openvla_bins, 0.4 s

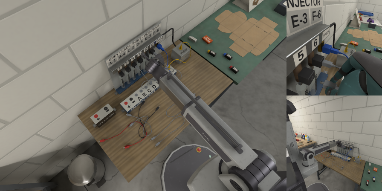R 63 -231 1156, -32 4 95, 75 -61 28, 0, tips 17 38 122, 16 61 122, 7 33 70, -8 29 64, -17 31 56. Base. Camera 1949, -2 -43 -90

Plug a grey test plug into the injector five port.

127 128 128 129 128 128 0 128 123 130 128 132 130 128 128 128 128 128 128 128 128 127 128 128 128
